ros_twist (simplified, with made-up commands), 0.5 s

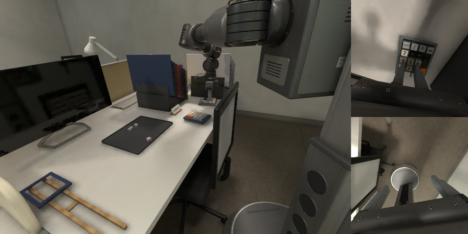R 351 -163 1034, 0 0 -100, 0 -100 0, 110. L 608 210 792, 0 0 -100, 93 -37 0, 23. Camera -436 486 1184, 90 -4 -43, -7 -100 -6

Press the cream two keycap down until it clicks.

right_twist: {linear: {x: 0.000, y: 0.000, z: 0.000}, angular: {x: 0.00, y: 0.00, z: 0.00}}
right_gripper: {position: 0.110}
left_twist: {linear: {x: -0.004, y: -0.007, z: 0.008}, angular: {x: 0.00, y: 0.00, z: 0.00}}
left_gripper: {position: 0.023}
